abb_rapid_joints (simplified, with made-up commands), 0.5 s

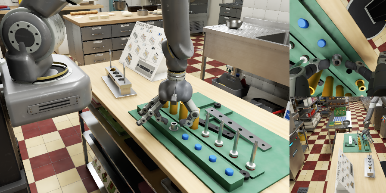R joints 28 38 23 129 -51 23 -110, 455 -50 900, 0 0 -100, -73 68 0, 38, tips 0 -32 158, 30 119 162, 0 29 160, -30 125 157. Torso joints 869. Base. Camera -19 -650 1375, 46 78 -44, 86 -51 0
MoveAbsJ [28.4,38.2,23.0,129.4,-50.7,23.4,-109.8], v10, fine, tool0;
g_MoveTo 37.5;
Set_thumb [0.0,-31.7,158.2];
Set_index [30.3,118.9,162.0];
Set_middle [0.0,29.1,160.1];
Set_ring [-30.3,124.8,156.7];
Set_torso [868.7];
Set_base [0.0,0.0,0.0];

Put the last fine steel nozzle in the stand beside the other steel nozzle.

MoveAbsJ [26.6,39.8,20.9,129.0,-51.9,21.5,-107.6], v30, fine, tool0;
g_MoveTo 37.3;
Set_thumb [0.0,-31.6,158.2];
Set_index [30.3,124.4,156.4];
Set_middle [0.0,29.2,159.4];
Set_ring [-30.3,125.0,156.5];
